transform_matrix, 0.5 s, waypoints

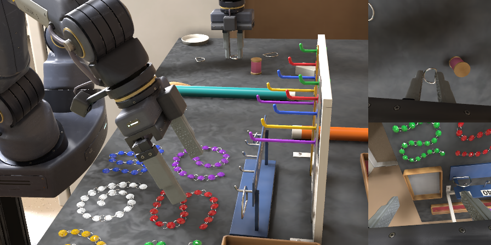R 475 -573 1014, 45 -4 -89, 10 100 0, 110. L 518 233 910, 3 0 -100, 99 -16 3, 23. Camera 564 -1212 1395, -12 89 -43, 99 11 -5
right matrix: -0.887 0.099 0.452 0.475 0.089 0.995 -0.042 -0.573 -0.454 0.003 -0.891 1.014; gripper: 0.110
left matrix: 0.162 0.986 0.032 0.518 0.987 -0.162 -0.003 0.233 0.002 0.032 -0.999 0.910; gripper: 0.023

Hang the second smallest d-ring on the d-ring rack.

right matrix: -0.887 0.098 0.451 0.475 0.088 0.995 -0.042 -0.573 -0.453 0.002 -0.891 1.014
left matrix: -0.291 0.902 0.319 0.508 0.948 0.317 -0.032 0.059 -0.130 0.293 -0.947 0.925; gripper: 0.017
